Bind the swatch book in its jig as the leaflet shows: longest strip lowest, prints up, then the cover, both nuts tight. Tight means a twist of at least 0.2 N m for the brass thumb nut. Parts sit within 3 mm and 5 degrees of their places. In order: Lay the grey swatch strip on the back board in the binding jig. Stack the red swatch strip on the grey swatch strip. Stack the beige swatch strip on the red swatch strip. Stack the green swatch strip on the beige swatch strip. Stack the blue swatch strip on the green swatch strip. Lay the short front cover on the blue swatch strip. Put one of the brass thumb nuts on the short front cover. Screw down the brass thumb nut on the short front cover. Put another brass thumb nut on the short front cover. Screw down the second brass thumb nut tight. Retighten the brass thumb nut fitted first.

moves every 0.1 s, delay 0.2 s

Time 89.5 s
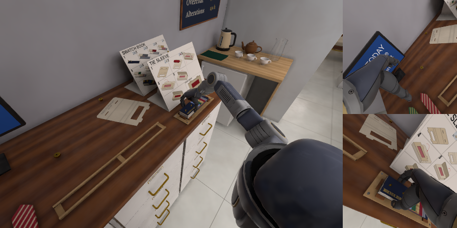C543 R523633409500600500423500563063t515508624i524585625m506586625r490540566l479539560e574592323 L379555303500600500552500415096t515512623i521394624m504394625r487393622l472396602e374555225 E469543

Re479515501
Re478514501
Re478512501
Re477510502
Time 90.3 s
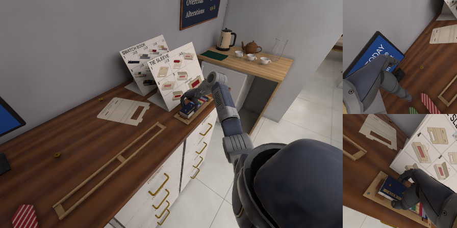C543 R523633409500600500423500563063t515508624i524585625m506586625r490540566l479539560e556606322 L379555303500600500552500415096t515512623i521394624m504394625r487393622l472396602e374555225 E469543

Re476502503
Re476500503
Re476499504
Re476498504
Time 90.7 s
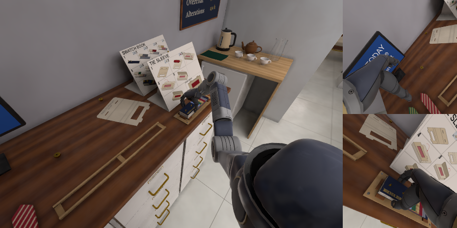C543 R523633409500600500423500563063t515508624i524585625m506586625r490540566l479539560e546608323 L379555303500600500552500415096t515512623i521394624m504394625r487393622l472396602e374555225 E469543

Re477496504
Re477494504
Re477493504
Re478491505
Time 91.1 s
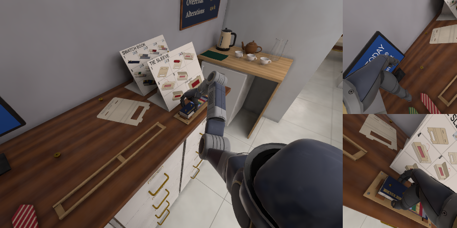C543 R523633409500600500422500563063t515508624i524585625m506586625r490540566l479539560e536608324 L379555303500600500552500415096t515512623i521394624m504394625r487393622l472396602e374555225 E469543

Re478490505
Re478488505
R501499499e480487505
R501496499e487489505
